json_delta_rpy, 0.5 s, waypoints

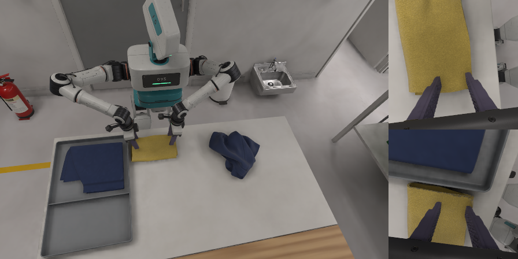R 390 -174 41, 0 16 -99, -100 0 0, 52. L 392 18 39, 0 -15 -99, -100 0 0, 52. Base. Camera 1085 -119 1194, -53 20 -83, 21 97 11

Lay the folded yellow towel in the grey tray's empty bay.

{"right": {"position": {"x": -3.5, "y": 0.3, "z": -14.8}, "rotation": {"roll": 0.0, "pitch": 0.1, "yaw": 0.0}}, "left": {"position": {"x": -2.6, "y": -0.3, "z": -14.9}}}
